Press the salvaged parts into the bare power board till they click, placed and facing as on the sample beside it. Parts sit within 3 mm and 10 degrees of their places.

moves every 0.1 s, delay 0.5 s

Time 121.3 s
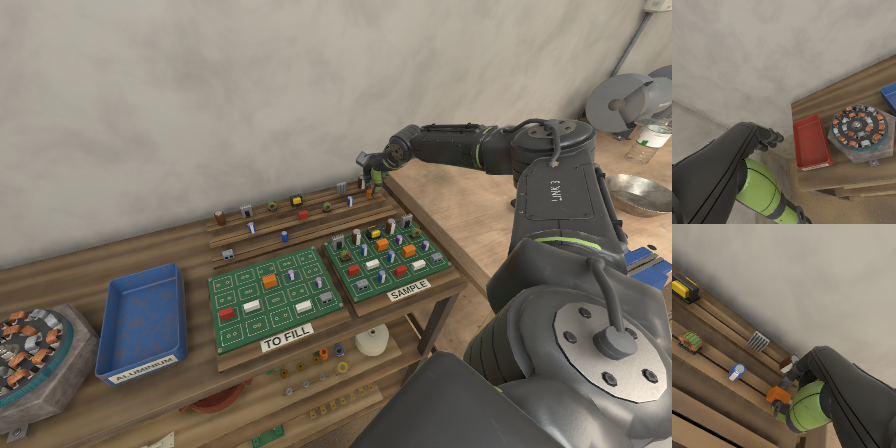C545 R527631419499600499459501591002t515535623i516561625m506544564r490541557l478541552e578558339 L362558248500600501567500425096t515512623i521394624m504394625r487393622l472396602e401520157 E458543

R474497454
R474499454e501497499 Le500500501
R475500453e498495501
R474499453
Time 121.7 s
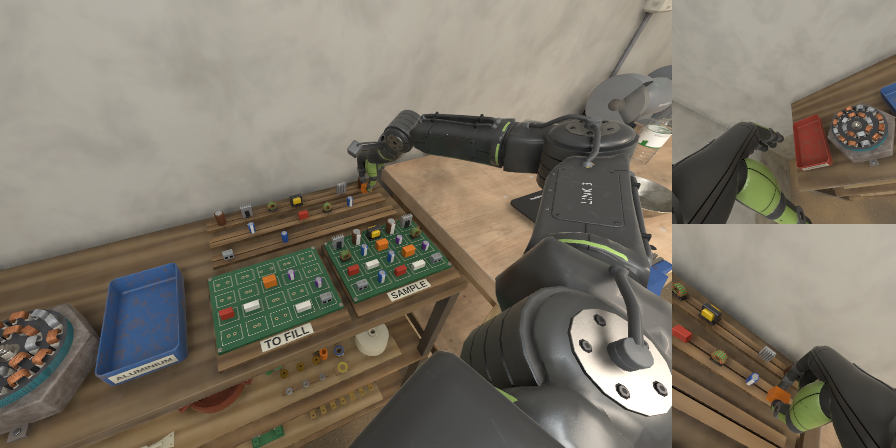C545 R521620408499600499459500591003t515535623i516561625m507545563r490543556l478542551e585556334 L362557248500600501567500425096t515512623i521394624m504394625r487393622l472396602e401520157 E458543

R474499453t503512496
R475499454
R475500454
R474502453
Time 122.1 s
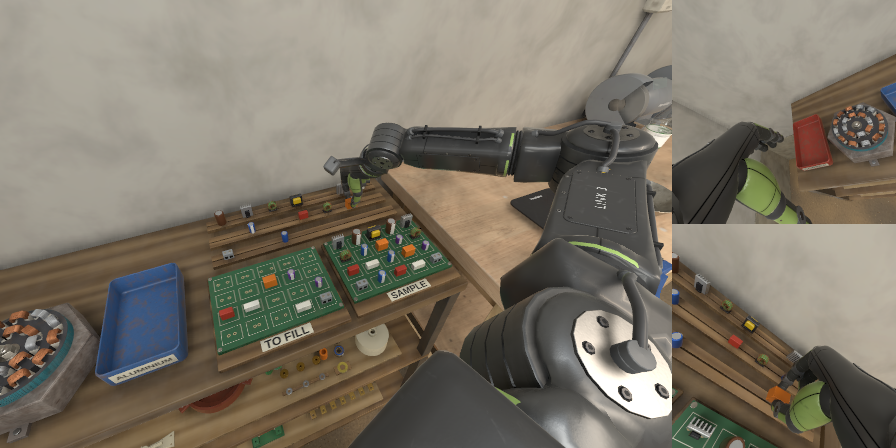C545 R510619388500600499459501591003t515535623i516561625m507545562r490543556l478542551e588555333 L362557248500600501567500425096t515512623i521394624m504394625r487393622l472396602e401520157 E458543

R474505453e469494516
R476510455e465493517
R478515459
R482519467
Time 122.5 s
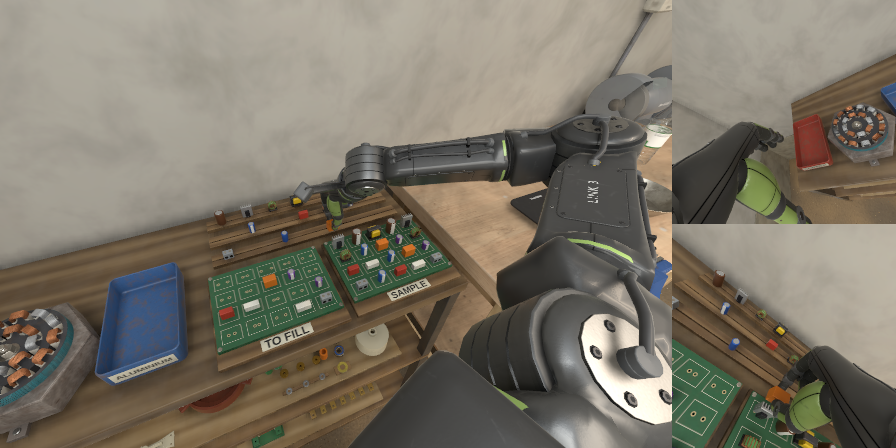C545 R499618369500600499459501591003t516535624i516561625m507545562r490543556l478542551e584554335 L362557248500600501567500425096t515512623i521394624m504394625r487393622l472396602e401520157 E458543

R487520476
R493514485
R498508493
R501503498
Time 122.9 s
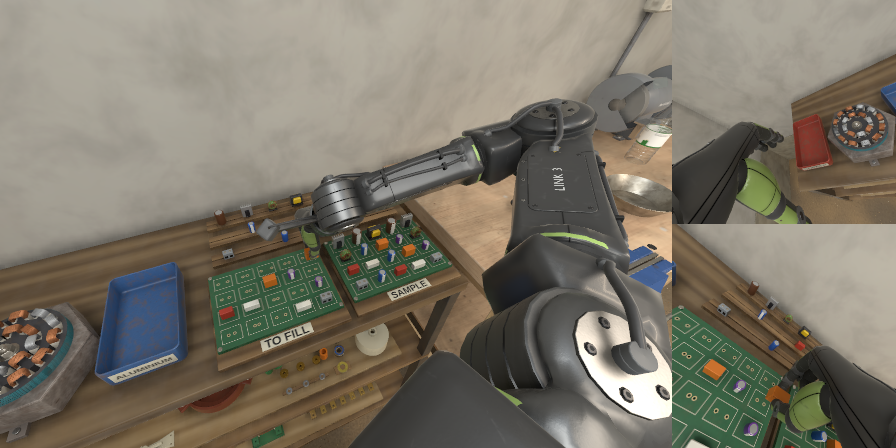C545 R489621349501600499459501591003t517535624i516561625m507545562r490543556l478542551e571552342 L362557248500600501567500425096t515512623i521394624m504394625r487393622l472396602e401520157 E458543

hold
R501500500
hold
hold
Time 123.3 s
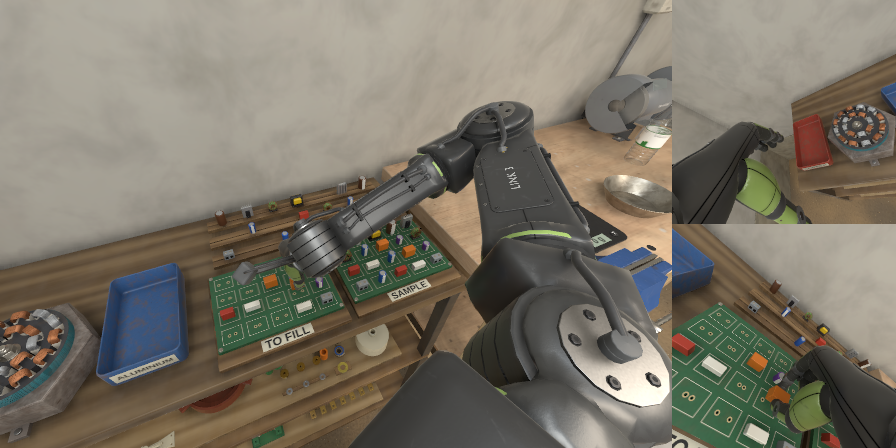C545 R483629338501600499459501591003t517535624i516561625m507545562r490543556l478542551e559555346 L362558248500600501567500425096t515512623i521394624m504394625r487393622l472396602e402520157 E458543

hold
hold
R502499500
hold
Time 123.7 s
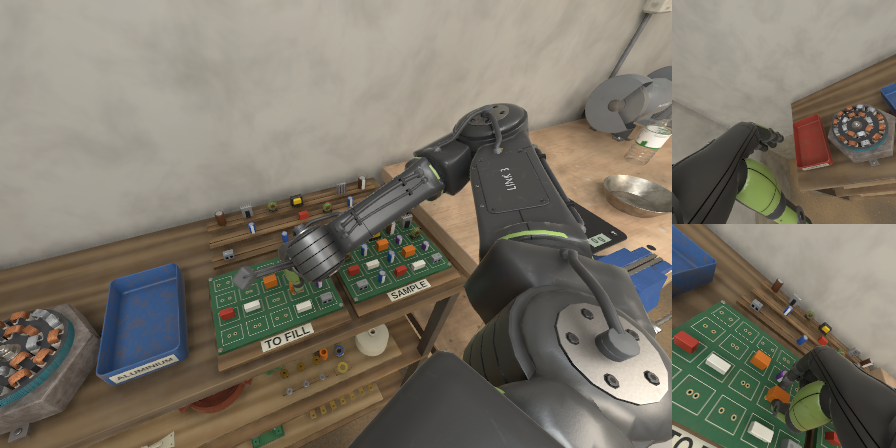C545 R483630338501600499459501591003t517535624i516561625m507545562r490543556l478542551e558556346 L362558248500600501567500425096t515512623i521394624m504394625r487393622l472396602e401520157 E458543

R501499500t500512496
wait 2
R501500499502499499500
R502501498504498499500
R502502498
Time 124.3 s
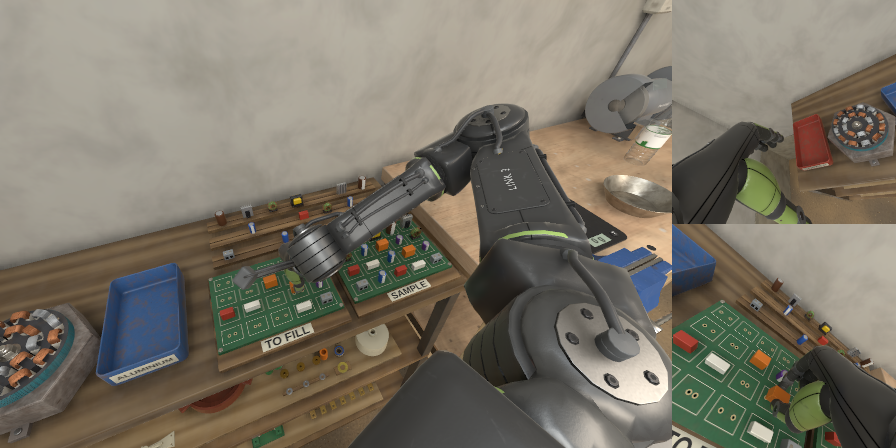C545 R483630338501600499459501591003t517535624i516561625m507545562r490543556l478542551e558556346 L362558248500600501567500425096t515512623i521394624m504394625r487393622l472396602e401520157 E458543

R501503499
R501504500
R501505500
hold
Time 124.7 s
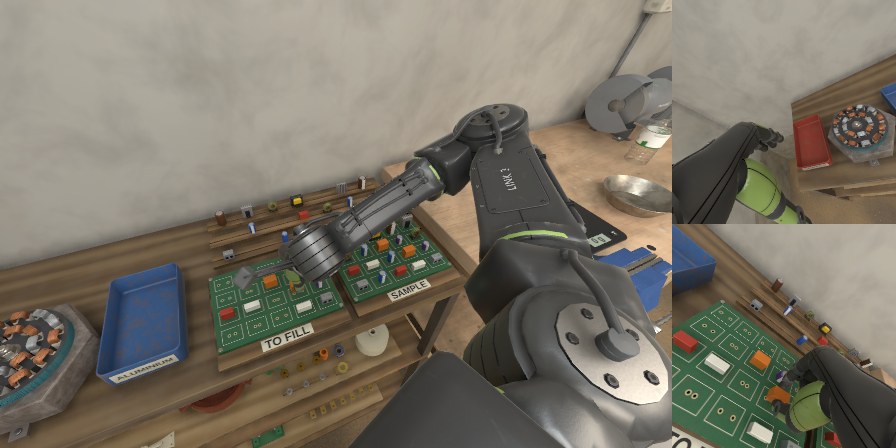C545 R483630338501600500459501591003t516535623i516561625m507545562r490543556l478542551e558556346 L362558248500600501567500425096t515512623i521394624m504394625r487393622l472396602e401520157 E458543

hold
hold
R502503500500500501500t503520493i503480492m500500501r500500501
R502504500t504531486i505469485
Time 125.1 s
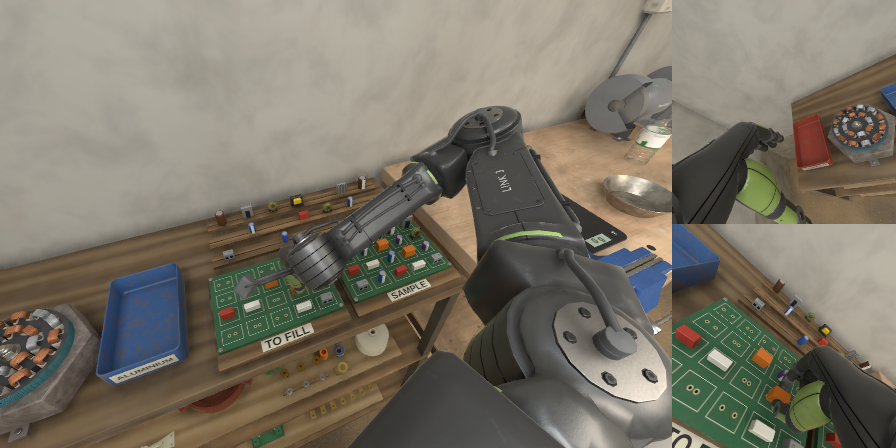C545 R483632338502600503458498591003t516535623i516561625m507545562r490543556l478542551e557557346 L362558248500600501567500425096t515512623i521394624m504394625r487393622l472396602e401520157 E458543

R502506500500500501500t504532485i506469484
R502509500i506469484
R502511500500501500500r499500499e496504502
R503512501e495503501
